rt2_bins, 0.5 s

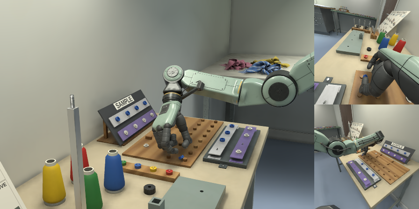R 659 151 836, -41 11 -91, 26 96 0, 19, tips 22 30 129, 23 82 130, 8 52 89, -13 49 80. Camera 345 1061 1272, 38 -88 -28, -92 -39 -1

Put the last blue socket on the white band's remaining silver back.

0 128 128 127 128 128 128 213 128 128 128 128 128 128 128 128 128 128 128 128
